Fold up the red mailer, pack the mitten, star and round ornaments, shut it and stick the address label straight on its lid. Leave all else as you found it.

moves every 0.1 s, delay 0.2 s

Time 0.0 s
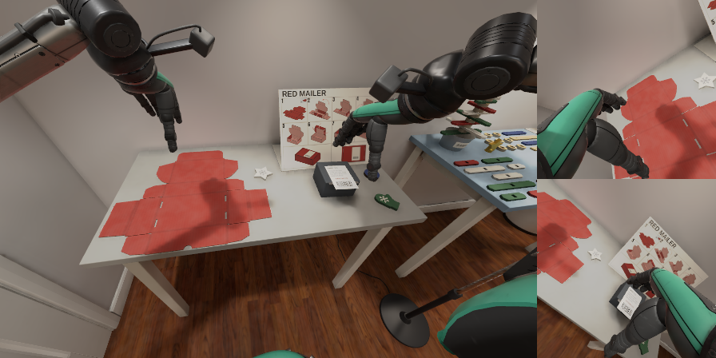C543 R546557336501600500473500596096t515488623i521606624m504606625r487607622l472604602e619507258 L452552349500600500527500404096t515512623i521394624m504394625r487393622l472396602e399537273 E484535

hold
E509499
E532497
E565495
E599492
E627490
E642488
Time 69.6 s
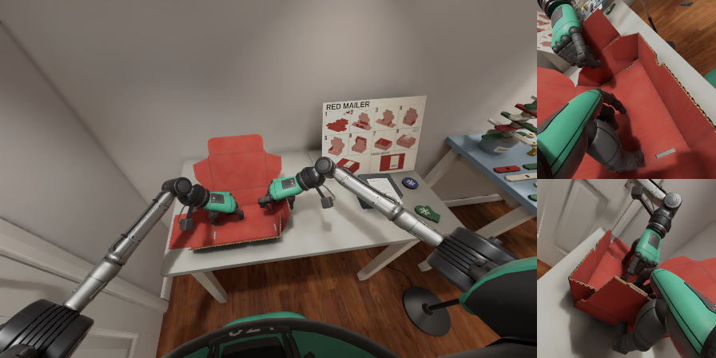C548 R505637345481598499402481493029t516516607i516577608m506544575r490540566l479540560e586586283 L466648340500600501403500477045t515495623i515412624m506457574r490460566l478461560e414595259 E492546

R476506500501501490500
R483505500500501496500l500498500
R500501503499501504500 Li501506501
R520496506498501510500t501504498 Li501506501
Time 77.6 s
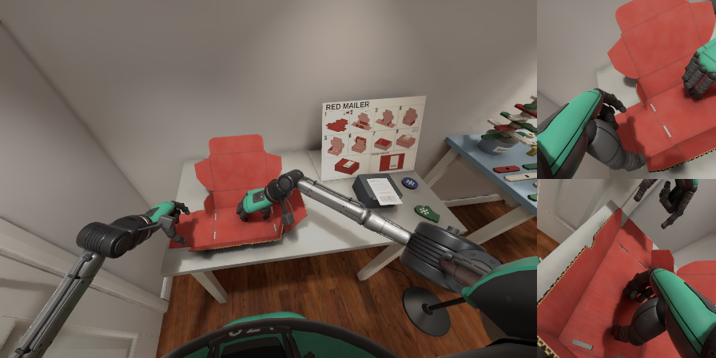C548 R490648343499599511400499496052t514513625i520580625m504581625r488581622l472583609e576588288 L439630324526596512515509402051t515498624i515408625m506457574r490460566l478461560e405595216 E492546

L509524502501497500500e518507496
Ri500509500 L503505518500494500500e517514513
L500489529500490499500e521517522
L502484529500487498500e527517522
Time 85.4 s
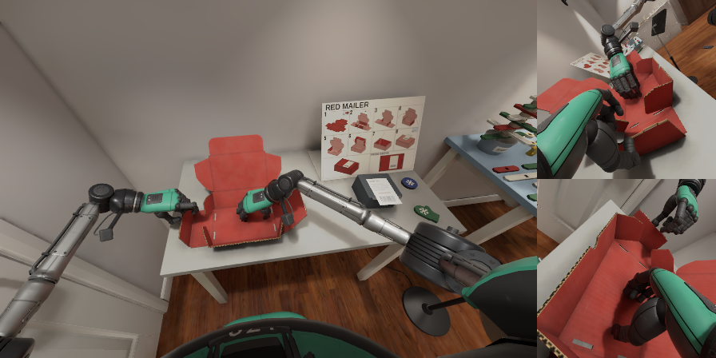C548 R490648344499599511400499496052t515514624i521582625m504581625r488581622l472583609e575588288 L437636336540591509411541481022t516477604i516423607m506456575r490460566l479461560e401591250 E492546

Ri501509501 L467510497497500510500t499505502
Rt500502501i501509501 L468517497497500512500t499504501
Ri501509501 L477522499497500512500t500502501
L489523500498500509500
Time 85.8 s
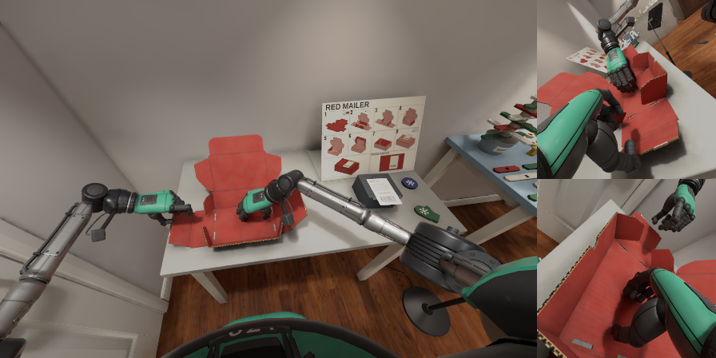C548 R490648343499599511400499496053t515513624i521582625m504581625r488581622l472583609e576588288 L430638335532594507408533480027t516482606i516423607m506456575r490460566l479461560e399590250 E492546

R501516500i500509501 L496516501499500505500
hold
hold
hold
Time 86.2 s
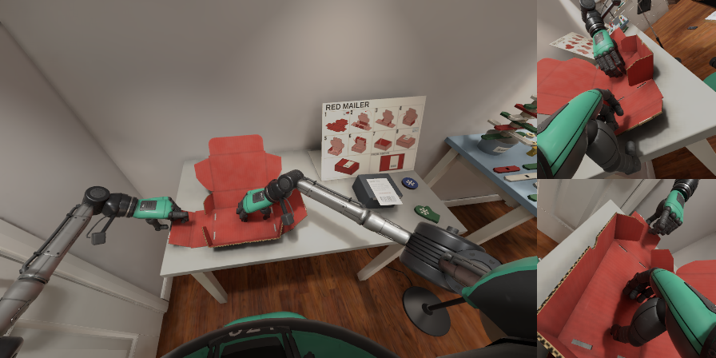C548 R490648343499599511400499496053t515513624i521581625m504581625r488581622l472583609e575588288 L425645334522597506405523479028t516483607i516423607m506456575r490460566l479461560e398589250 E492546

L503510502500500495500
L507517503502500489500
Ri500509500 L514514504502500489500
L520505506502500493500
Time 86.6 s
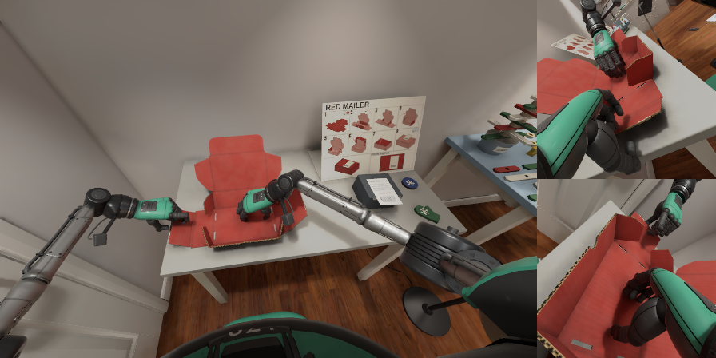C548 R490648344498599511400499496053t515513624i521581626m504581625r488581622l472583609e576588288 L426647334526596506406527479028t516483607i516423607m506456575r490460566l479461560e399589251 E492546

Rt499503500 L523498506501500494500
L523495505501500493500
L519490504501499493500
L517486504501500493500
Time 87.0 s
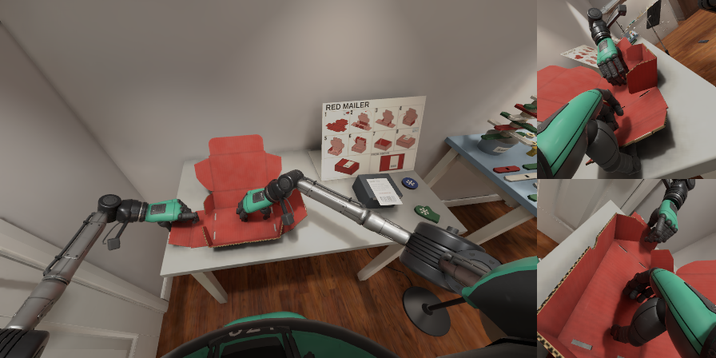C548 R490648343498599511400499496053t515513624i521581625m504581625r488581622l472583609e575588288 L435648336537592508410538480028t516483607i516423607m506456575r490460566l479461560e404592252 E492546

L515484504
Rt499504501 L516484505
L521491505499500502500e499501498
L527498506498500505500t500497499
